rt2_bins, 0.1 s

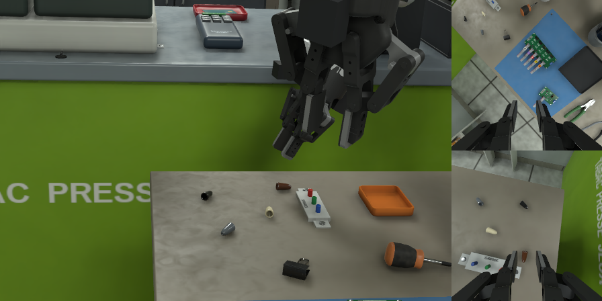R 331 -575 88, 47 10 -88, 30 -95 4, 30. L 371 -23 322, 2 -18 -98, -78 62 -12, 31. Camera 493 597 525, -5 -93 -36, -100 3 5

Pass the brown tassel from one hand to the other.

0 129 129 123 132 125 122 165 128 128 128 128 128 128 164
